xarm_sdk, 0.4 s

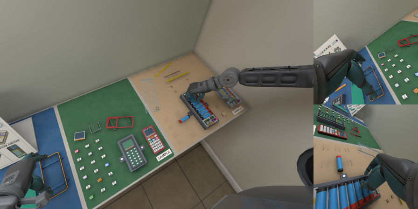R 400 -345 874, 1 1 -100, 66 75 1, 13, tips 15 27 124, 15 67 125, 6 43 74, -10 40 66. L 368 312 980, 0 1 -100, -100 0 0, 96, tips 15 12 123, 21 -106 124, 4 -106 125, -13 -107 122. Base. Camera 184 50 1499, 39 -30 -87, -51 -86 7
right.set_servo_cartesian([400.5, -345.1, 874.4, 179.5, 0.0, 138.7])
right.set_gripper_position(115)
right.move_thumb(14.7, 27.2, 124.0)
right.move_index(15.2, 67.0, 125.3)
right.move_middle(6.4, 43.5, 74.1)
right.move_ring(-9.9, 40.2, 66.1)
left.set_servo_cartesian([367.7, 312.4, 980.1, -179.9, 0.4, -90.0])
left.set_gripper_position(850)
left.move_thumb(15.0, 12.0, 123.1)
left.move_index(21.1, -105.6, 124.2)
left.move_middle(4.0, -106.2, 125.3)
left.move_ring(-12.6, -106.9, 121.5)
base.move(0.0, 0.0, 0.0)

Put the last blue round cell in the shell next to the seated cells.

right.set_servo_cartesian([383.7, -322.0, 874.1, 178.7, -0.3, 171.9])
right.set_gripper_position(116)
right.move_thumb(14.7, 27.5, 124.0)
right.move_index(15.2, 66.8, 125.2)
right.move_middle(6.3, 43.3, 73.6)
right.move_ring(-9.9, 40.2, 65.5)
left.set_servo_cartesian([367.8, 312.4, 980.0, -179.9, 0.4, -90.0])
base.move(0.0, -0.2, 0.0)
